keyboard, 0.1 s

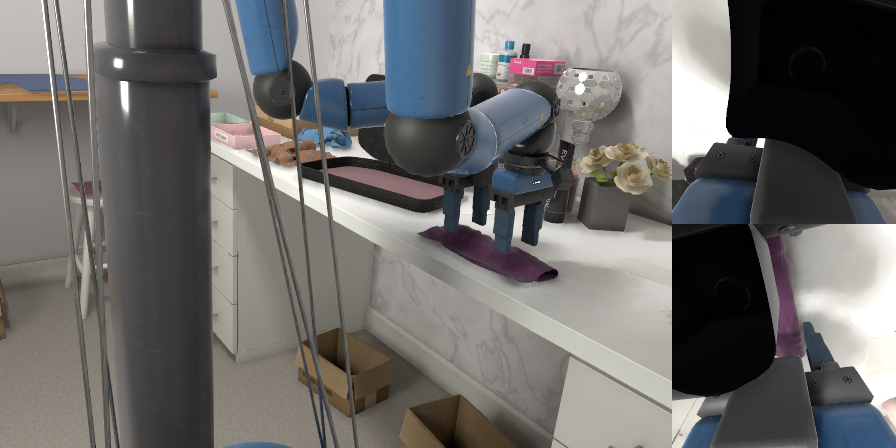R 317 330 928, 6 100 4, 85 -7 52, 54. L 253 332 1024, 6 100 3, -85 7 -51, 56. Base. Camera 1126, 2 32 95, 100 -6 0

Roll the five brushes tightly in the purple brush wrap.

R> r1 k1 j1 z4 L> r1 k1 j1
